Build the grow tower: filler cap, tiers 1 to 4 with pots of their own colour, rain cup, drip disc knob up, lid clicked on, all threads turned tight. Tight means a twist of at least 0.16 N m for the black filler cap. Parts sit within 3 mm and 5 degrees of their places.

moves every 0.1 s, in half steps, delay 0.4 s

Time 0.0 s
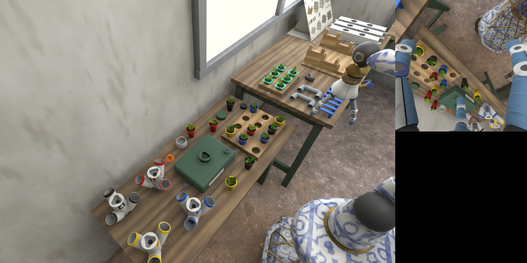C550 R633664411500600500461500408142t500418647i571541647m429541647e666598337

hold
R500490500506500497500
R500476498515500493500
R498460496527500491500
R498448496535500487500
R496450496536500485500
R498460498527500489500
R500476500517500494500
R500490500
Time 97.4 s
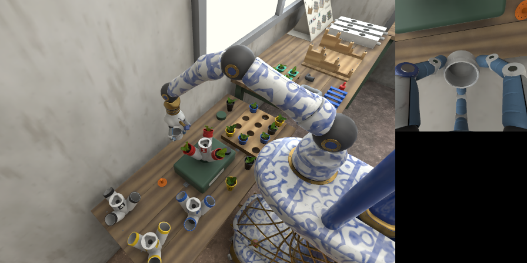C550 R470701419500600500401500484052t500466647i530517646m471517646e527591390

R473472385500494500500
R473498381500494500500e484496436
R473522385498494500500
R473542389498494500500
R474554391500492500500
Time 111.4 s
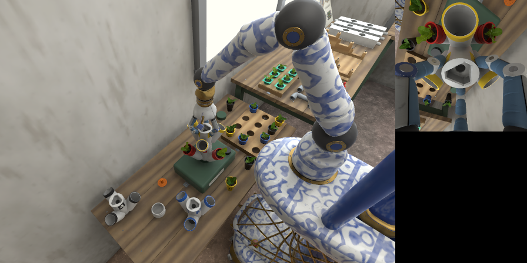C550 R503674400499600499425500567055t500464646i529518645m469517646e551554366

hold
R500482500
R502464502
R509458511500502500500t500504500i495497499m505497500
R518462524500504500500t500501500i500499500m501500500
R536470548500508500500t500505499i493496499m507497499
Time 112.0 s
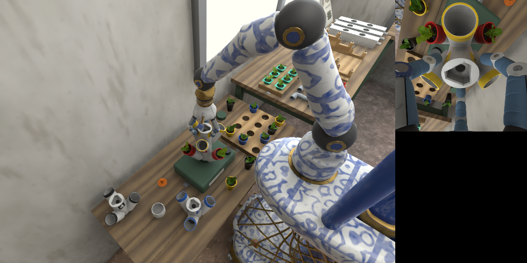C550 R503674400499600499425500567068t500458646i536521646m464520646e551554366

R556482570500514500500t500499500i502501500m499501500
R568496587500518498500m498501501
R573510594500518498500
R572534589500518498500i502501501
R566558583500520498500
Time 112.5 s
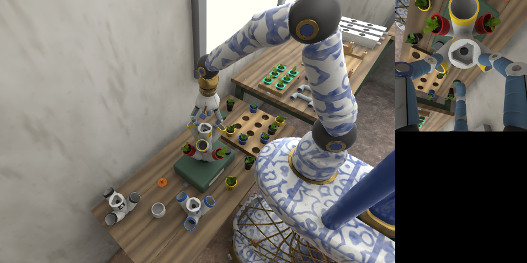C550 R508665406499600500428499569062t500460646i533519646m467519646e558551366

R556582570502518498500
R545598557502518500500
R536608546502520500500
R529612537502518500500
R525614531502518500500
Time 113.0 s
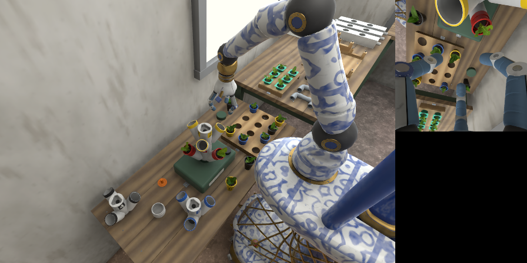C550 R527671429499600499441501580066t500459646i536521647m465520647e558554378

R520608526502516500500
R512586517502514500500
R503558506502510500500
R500528498
R500508498
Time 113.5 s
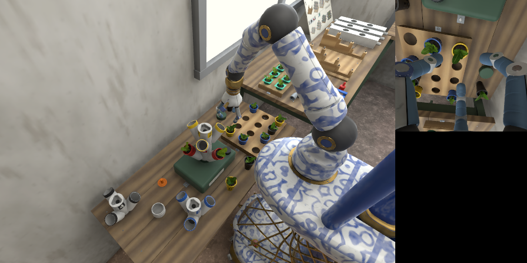C550 R537700441500600499456501590066t500459646i536521647m465520647e550570398

hold
hold
hold
R500518500
R502538500t500502501i497498500m502499500
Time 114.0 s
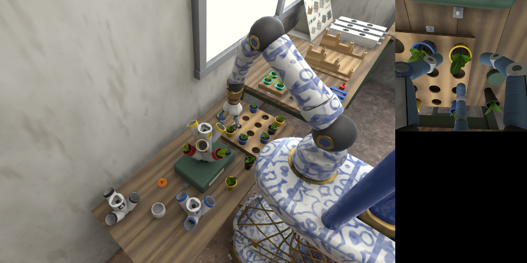C550 R538714443500600500462500593066t500459646i536521647m465520647e548579406

R502550502t500502500i496498499m504498499
R502550500t500506499i492495498m508495498
R502544500t500502500i498499500m502499500
R500536500i501501501m498501501
R500520500i503502501
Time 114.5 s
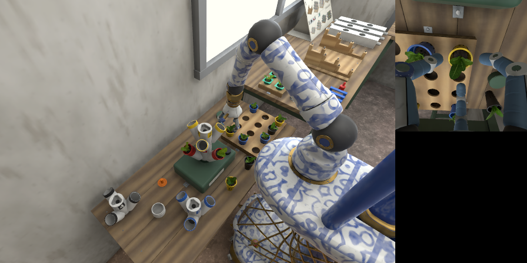C550 R539719444500600500462500593064t500460647i535520647m466520647e547582408

R500506500t500499500
hold
Rt500503500i497498500m503498500
Rt500505500i495497500m505497500
Rt500505500
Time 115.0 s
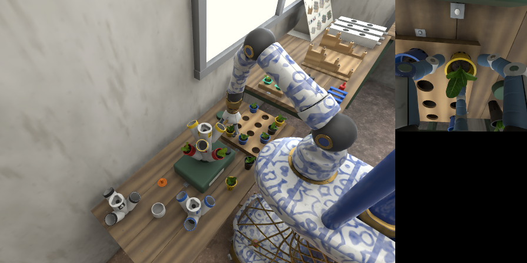C550 R539728444500600500462500593059t500462647i533519647m467519647e546591412

Rt500505500i495497500m505497500
Rt500505500i495497500m505497500
Rt500505500i495497500m505497500
Rt500505500i495497500m505497500
Rt500502499i497498499m504498499
Rt500505498i493496497m508496497
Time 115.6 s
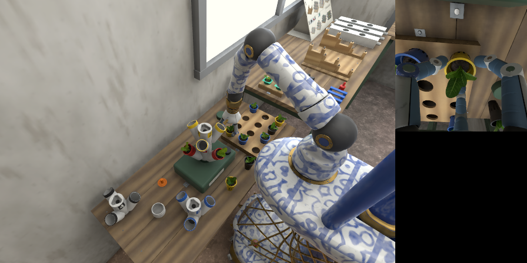C550 R539728444500600500462500593046t500469647i527516647m473515647e546591412

Rt500509497i489493495m512493495
Rt500509497i489494495
hold
hold
R500476500i490494496
R500450500
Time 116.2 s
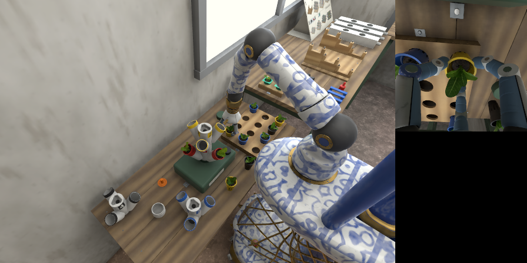C550 R539728444500600500462500593040t500471647i524514646m476514647e546591412

R502436498498502502500e507450471
R500426498498504504500e517444470
R500410496495508510500e539430472
R501394492492512515500e555420469
R497384474492514519500e563414456
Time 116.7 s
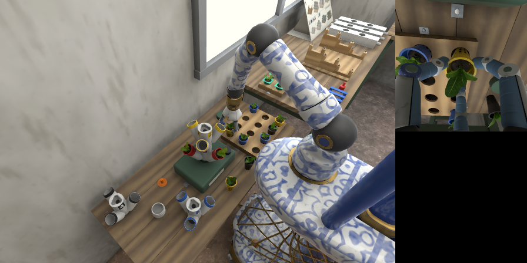C550 R539719444499600500463500593040t500471647i524514646m476514647e548584409

R493384453490514521500
R490386437488516521500
R489392431488516521500
R485394426486516521500
R485394424486514519500
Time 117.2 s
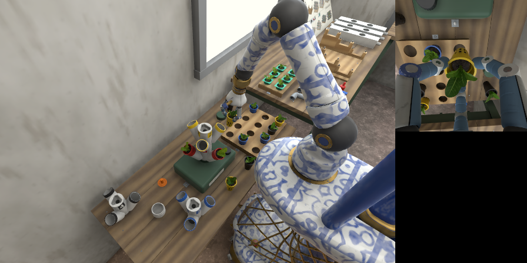C550 R537691438485599496473500596040t500471647i524514646m476514647e562562397

R485398426486514519500
R485410428486514519500t500509497i491493496
R487452447487510515500
R487492465489506511500
R491506485
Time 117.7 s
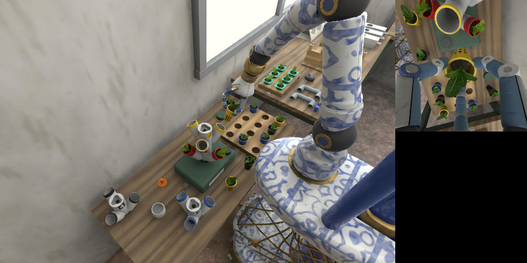C550 R534665420467594490485505599040t500471647i524514646m476514647e576548379

hold
hold
hold
R492520497498500498500
R485540492
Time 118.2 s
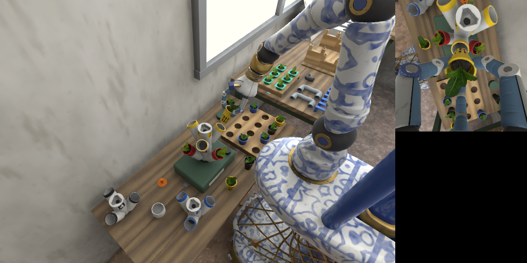C550 R530656410457589486491512599040t500471647i524514646m476514647e584543367

R479550492500500498500
R481548492m510493496
R482540494
R484532496500500500500
R488524497
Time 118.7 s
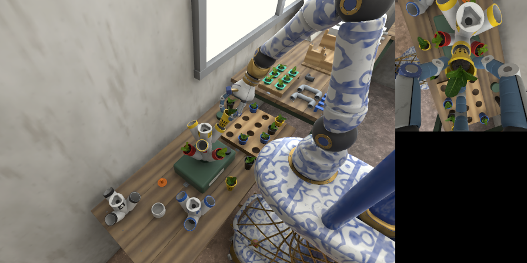C550 R528662409458590485491513599040t500471647i524514646m476514647e581544371

R492520495500500504500
R494516495497500508500
R496512498495500512500
R498504500497500510500
R500500500
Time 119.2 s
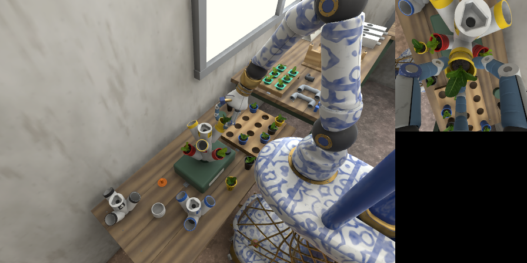C550 R524672407458590485491513599040t500471647i524514646m476514647e575548378

hold
hold
Rt500507498i493495498m508494497
Rt500502499i498498499m503498499
Rt500499500i501500500m499500500
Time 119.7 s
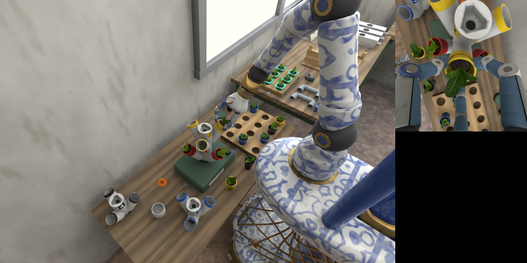C550 R523674407453586483490514599040t500471647i524514646m476513647e574549382

Rt500499500i501501500m499501500
Rt500499500i501501500m498501500
Rt500498500i502501500m498501500
Rt500494500i505503500m495503500
Rt500495500
Rt500497500
Ri502501500
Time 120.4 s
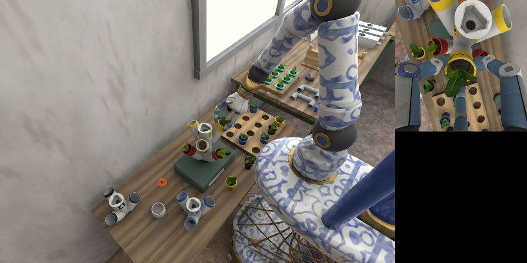C550 R523674407453586483490514599044t500469647i526515647m474515647e574549382

hold
hold
R510484503
R519468508
R525460508
R527460511t500498500i502501500m498502500
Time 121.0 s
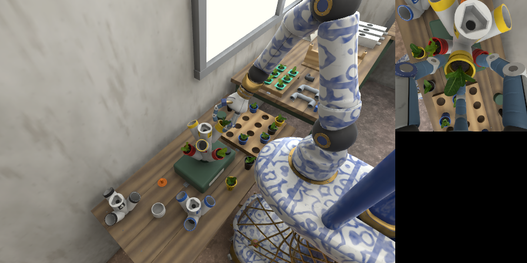C550 R523674407453586483490514599056t500464647i531518647m469517647e574549382

R536468518500500496500t500495500i504503500m496503500
R550482527501502492500
R566510541501504488500
R583538554504506484500
R591554561504506482500i501500500
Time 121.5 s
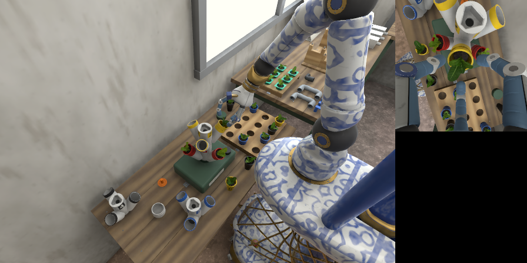C550 R528666409452586483490514599057t500463647i531518647m469518647e580546376

R595558561504506480500
R596558564504506480500
R596558564506506480500
R596560564506506480500
R596560564506508480500
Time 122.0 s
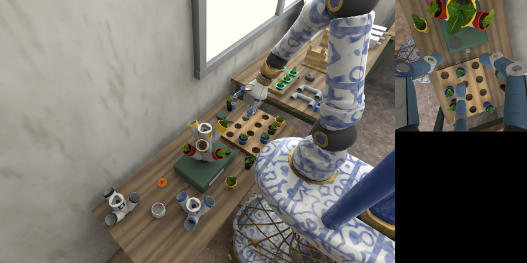C550 R547671420462591486495513599065t500459647i535521647m465520647e581548382

R596558564506508480500
R596558564506506480500
R596560564508506481500e504554563
R594560563508508481500e506558559
R589562561508508483500e511562557
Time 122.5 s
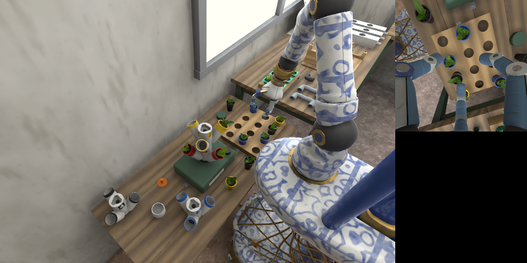C550 R574687437477597491504510599065t500459647i535520647m465520647e581557400

R579566554508506483500
R551562535507504487500
R523552516505504490500
R508530505
hold
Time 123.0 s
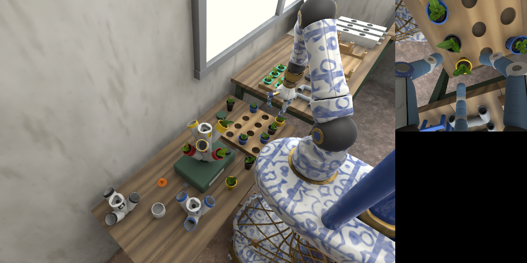C550 R600703454493600497511504599066t500459647i535520647m465520647e584572417

hold
R498500500
hold
hold
R502518502
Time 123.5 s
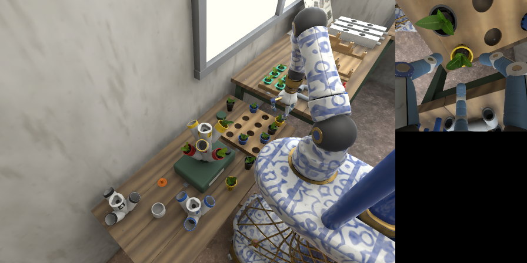C550 R608714459500600499514501599066t500459647i535520647m465520647e585581423

R504538502t500503500i498499500m502499500
R504550502t500504499i496498499m505497499
R502550502t500502500i498499500m502499500
R500544502t500503499i497498499m504498499
R500536500t500500501i500500501m499500500
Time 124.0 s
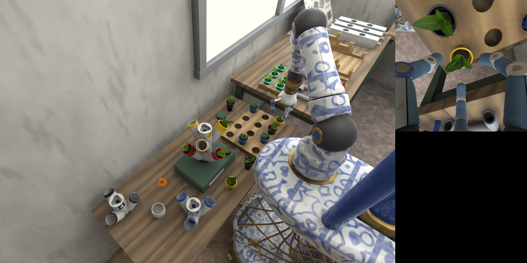C550 R608716459500600500514500599065t500459647i535520647m465520647e585583424

R500520500
Rt500499500m498501500
hold
Rt500504500i497498500m503499500
Rt500505500i495497499m504498500
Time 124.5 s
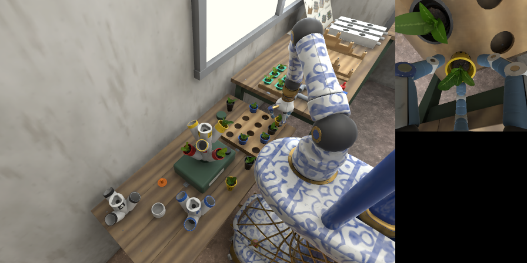C550 R608728459500600500514500599059t500462647i533519647m468518646e588593430

Rt500505500i495497499m504498500
Rt500505500i495497500m504498500
Rt500505500i496498500m504498500
Rt500505500i496498500m504498500
Rt500505500i496498500m504497500
Rt500501500i499500500m501499500
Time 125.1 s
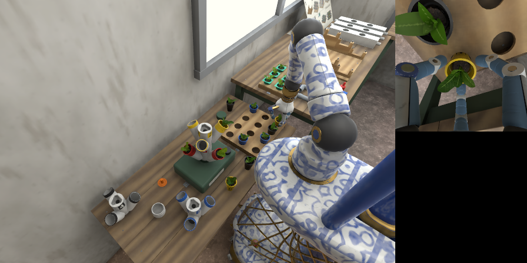C550 R608728459500600500514500599051t500466647i529517646m471517646e589592430

Rt500504498i495497498m505497498
Rt500507497i491494496m509495496
Rt500509497i489493496m511494496
hold
Ri489494496
hold
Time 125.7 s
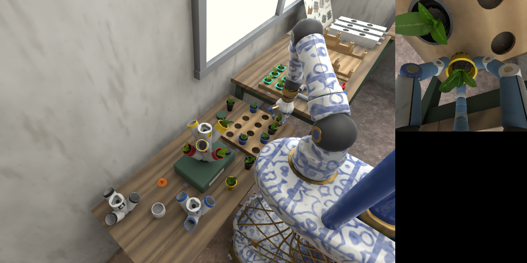C550 R608728459500600500514500599042t500472646i525515646m474515646e589592430

hold
R500476500
R498452500
R494436497502496498500
R484430498502492498500
R460422496504478498500
R438418494504462498500
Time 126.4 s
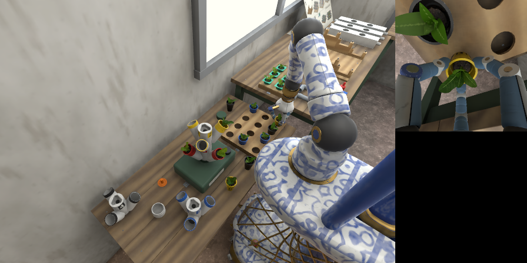C550 R608725459500600500514500599040t500473646i524514646m475515646e588588428

R418416492506454497500
R406418493509452495500
R400420490507450495500
R400422490507450495500
R400420492507450493500
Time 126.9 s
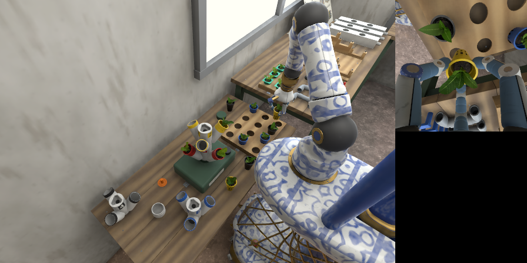C550 R600707459501600503497497600040t500473646i524514646m475514646e581575418

R400420490507450493500
R400420490507452491500i489493496m510496497
R400422490507452491500
R399422486507450491500e482478436
R399424480507450489500
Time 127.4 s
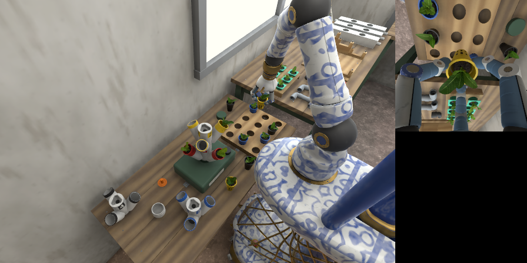C550 R574685457503599512452491587040t500473646i524514646m475514646e568560398

R401430466507452489500
R404438451505452486500
R410448431505452486500
R416460413505452486500
R427474401506452484500
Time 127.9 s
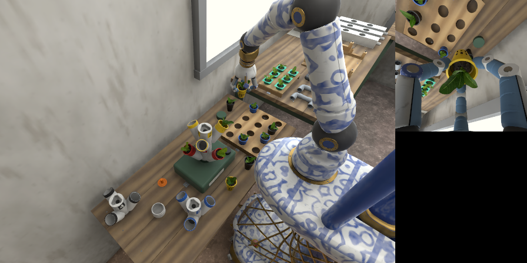C550 R546663453505598520417492555040t500473646i525514646m475514646e563552379

R436486391506452482500
R445496384506454482500m510497497
R451502381504454482500
R455504379504454482500
R455504381504454480500
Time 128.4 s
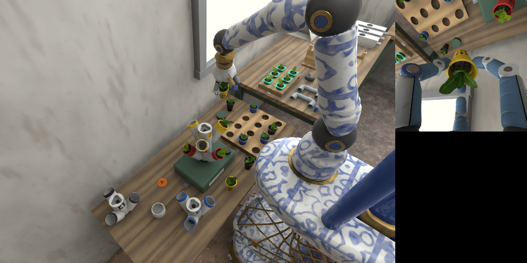C550 R521650431507595530400505508040t500473646i525514646m475514646e566547362

R455504381504454480500
R455506381502456478500
R455510383502456478500
R458516393504458480500
R475526429502468484500
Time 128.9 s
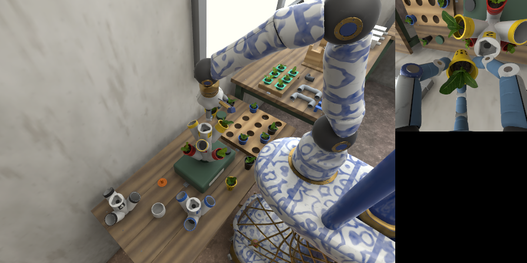C550 R509650402509592537407521470040t500473646i525514646m476515646e566546355

R487534467501478488500
R495524491
hold
R502500500498500500500
hold
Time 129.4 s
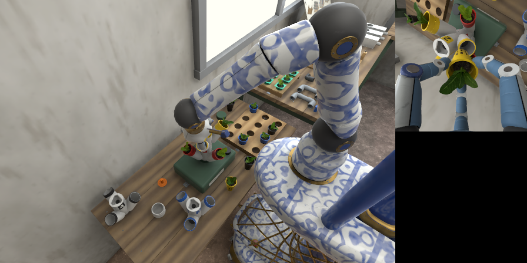C550 R498654374510589544430538439040t500473646i525514646m476515646e558550346

hold
R503518508498500502500e494504495
R504538518
R506548525498500502500
R506548525
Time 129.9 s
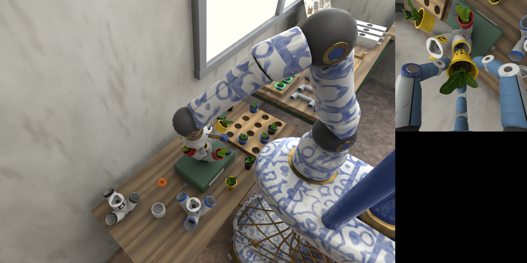C550 R498657373511589544434540436040t500473646i525514646m476515646e555551346

R506540521
R502534516
R503526512
R503520508502498500500
R501514506508498499500
